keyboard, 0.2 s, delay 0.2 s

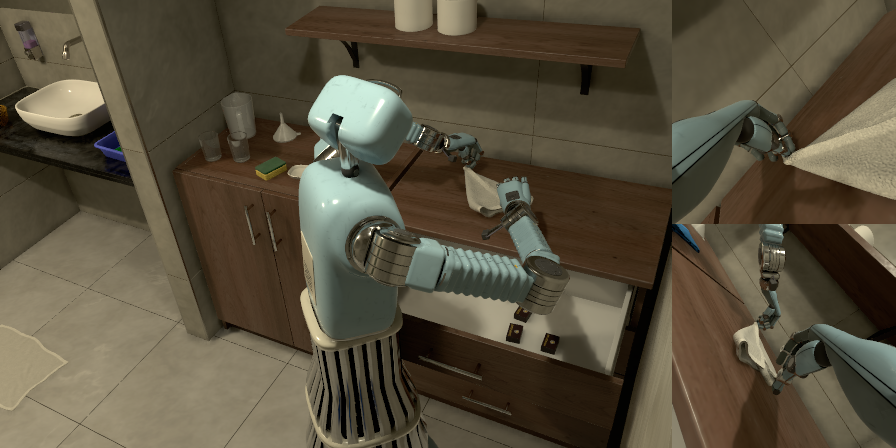R 377 1070 1449, 29 89 34, -3 -35 94, 35, tips 16 63 127, 25 115 127, 7 115 127, -11 116 122, -28 119 106. L 316 1116 1767, 8 99 7, -78 10 -62, 0, tips 14 -85 124, 24 -89 127, 6 -96 129, -11 -90 122, -27 -93 106. Camera 1314, -7 60 80, 99 11 0

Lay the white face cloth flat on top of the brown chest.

R> a3 f6 w26 k2 e1 j6 x1
